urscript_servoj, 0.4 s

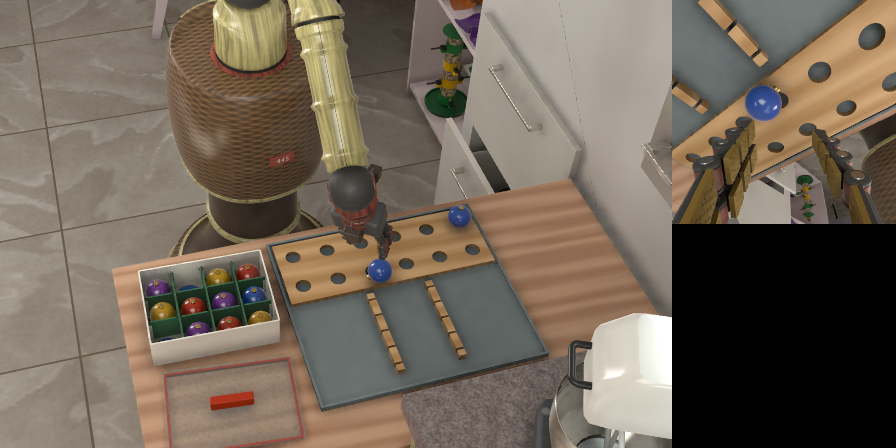R joints 7 33 24 79 17 63 28, 599 9 133, -28 30 -91, -72 -70 -1, 57. Torso joints 202. Base. Camera 1717 -641 1557, -61 32 -73, 43 90 3
servoj([0.1162, 0.5842, 0.4231, 1.3864, 0.3048, 1.0974, 0.4901])
rq_move(145)
set_torso([0.202])
set_base([0.000, 0.000, 0.0000])

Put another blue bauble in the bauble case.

servoj([0.2086, 0.6559, 0.4253, 1.3529, 0.4862, 1.1752, 0.5397])
